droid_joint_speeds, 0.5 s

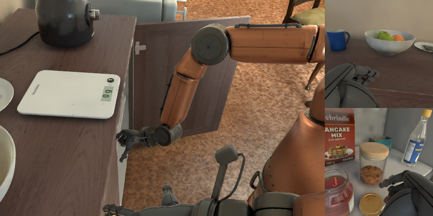R joints 27 85 -1 80 14 -49 32, 574 -317 80, 60 23 -77, 36 -93 0, 52, tips 12 -5 104, 13 84 105, 5 36 62, -8 34 55. L joints 7 31 4 127 -23 -33 50, 526 81 439, 28 -74 -62, -94 -34 -2, 81, tips 13 10 103, 18 -89 104, 3 -89 105, -11 -90 102. Torso joints 10. Camera 545 310 845, -13 -73 -67, -99 11 7

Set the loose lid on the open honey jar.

[0.08, 0.28, -0.03, -0.55, -0.06, 0.28, -0.02, 0.36, 0.000, 0.000, 0.000, 0.000, 0.000, 0.000, 0.000, 0.000, 0.000, 0.000, 0.000, 0.000, 0.00, 0.00, 0.00, 0.00, 0.00, 0.00, 0.00, 0.00, 0.000, 0.000, 0.000, 0.000, 0.000, 0.000, 0.000, 0.000, 0.000, 0.000, 0.000, 0.000, 0.000]
